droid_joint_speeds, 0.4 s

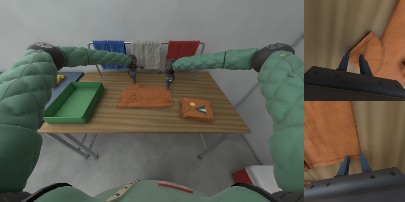R joints 95 32 -114 87 -85 69 -37, 868 -144 28, 0 -1 -100, 100 1 0, 30. L joints 95 26 -117 72 -78 68 -48, 953 166 27, 0 0 -100, -100 -1 0, 30. Torso joints 646. Base. Head 0 46. Camera 148 0 605, 69 0 -73, 0 -100 0

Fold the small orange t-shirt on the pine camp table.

[-0.03, -0.01, -0.01, -0.02, -0.02, -0.02, 0.00, 0.73, -0.03, -0.01, 0.00, -0.02, -0.01, -0.02, 0.00, 0.73, 0.000, 0.000, 0.000, 0.000, 0.00, 0.00]
